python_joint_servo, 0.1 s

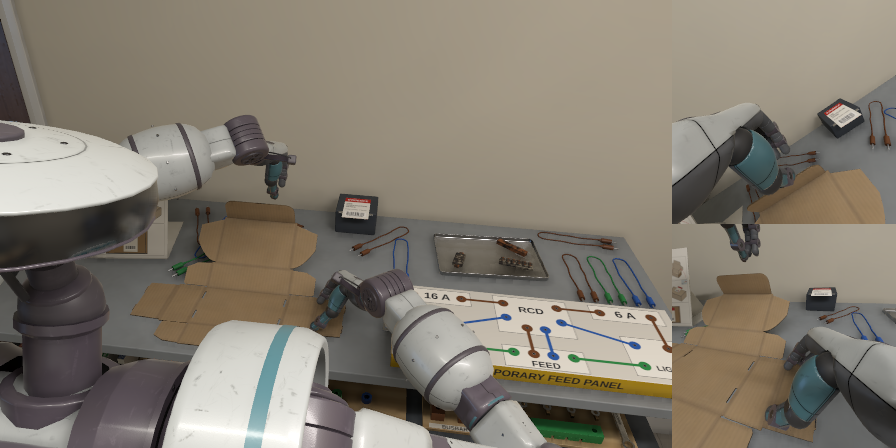R joints 50 47 -37 107 54 -49 49, 717 -151 881, 0 58 -81, 100 2 1, 47, tips 26 12 153, 23 104 155, 9 54 91. L joints 104 23 -78 82 38 -70 59, 935 -3 1087, 23 1 -97, -97 5 -23, 25, tips 22 -35 153, 30 -81 155, 6 -81 154. Torso joints 482. Base. Camera -223 -279 1711, 85 9 -53, 12 -99 3
right.servo_j([0.877, 0.827, -0.652, 1.876, 0.943, -0.855, 0.861])
right.gripper.move(0.047)
right.move_thumb(0.026, 0.012, 0.153)
right.move_index(0.023, 0.104, 0.155)
right.move_middle(0.009, 0.054, 0.091)
left.servo_j([1.811, 0.409, -1.359, 1.434, 0.664, -1.217, 1.035])
left.gripper.move(0.025)
left.move_thumb(0.022, -0.035, 0.153)
left.move_index(0.030, -0.081, 0.155)
left.move_middle(0.006, -0.081, 0.154)
torso.move(0.482)
base.move(0.000, 0.000, 0.000)

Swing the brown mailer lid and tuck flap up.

right.servo_j([0.873, 0.819, -0.658, 1.866, 0.930, -0.857, 0.865])
right.gripper.move(0.048)
right.move_thumb(0.022, 0.011, 0.153)
right.move_index(0.021, 0.105, 0.155)
left.servo_j([1.838, 0.289, -1.334, 1.146, 0.812, -1.202, 0.899])
left.move_index(0.029, -0.081, 0.155)
torso.move(0.481)
